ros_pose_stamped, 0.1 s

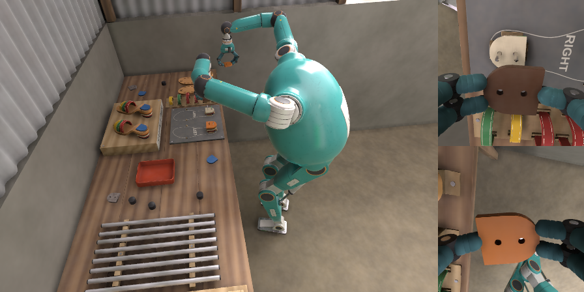R 452 -496 115, -1 -1 -100, -84 -55 1, 49, tips 0 -35 132, 12 30 130, -12 31 131. L 485 -123 94, -2 1 -100, 94 35 -1, 46, tips 0 34 131, 12 -29 130, -12 -29 130. Base. Camera 74 1050 956, 21 -68 -71, -97 -25 -4
right_pose: {position: {x: 0.4522, y: -0.4959, z: 0.1147}, orientation: {x: 0.879, y: -0.476, z: 0.000, w: 0.007}}
right_gripper: {position: 0.0485}
right_thumb: {thumb_x: 0.0000, thumb_y: -0.0355, thumb_z: 0.1318}
right_index: {index_x: 0.0115, index_y: 0.0296, index_z: 0.1302}
right_middle: {middle_x: -0.0115, middle_y: 0.0308, middle_z: 0.1308}
left_pose: {position: {x: 0.4848, y: -0.1232, z: 0.0942}, orientation: {x: -0.570, y: -0.821, z: 0.002, w: 0.009}}
left_gripper: {position: 0.0456}
left_thumb: {thumb_x: 0.0000, thumb_y: 0.0337, thumb_z: 0.1313}
left_index: {index_x: 0.0115, index_y: -0.0294, index_z: 0.1302}
left_middle: {middle_x: -0.0115, middle_y: -0.0286, middle_z: 0.1299}
base: {forward: 0.0000, left: 0.0000, turn_left: 0.000}

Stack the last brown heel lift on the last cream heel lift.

right_pose: {position: {x: 0.4519, y: -0.4956, z: 0.1152}, orientation: {x: 0.879, y: -0.476, z: 0.000, w: 0.007}}
right_gripper: {position: 0.0341}
right_thumb: {thumb_x: 0.0000, thumb_y: -0.0253, thumb_z: 0.1291}
right_index: {index_x: 0.0115, index_y: 0.0222, index_z: 0.1279}
right_middle: {middle_x: -0.0115, middle_y: 0.0232, middle_z: 0.1281}
left_pose: {position: {x: 0.4852, y: -0.1363, z: 0.0796}, orientation: {x: -0.577, y: -0.817, z: 0.003, w: 0.005}}
left_gripper: {position: 0.0306}
left_thumb: {thumb_x: 0.0000, thumb_y: 0.0248, thumb_z: 0.1286}
left_index: {index_x: 0.0115, index_y: -0.0224, index_z: 0.1284}
left_middle: {middle_x: -0.0115, middle_y: -0.0225, middle_z: 0.1283}
base: {forward: 0.0003, left: -0.0002, turn_left: 0.000}
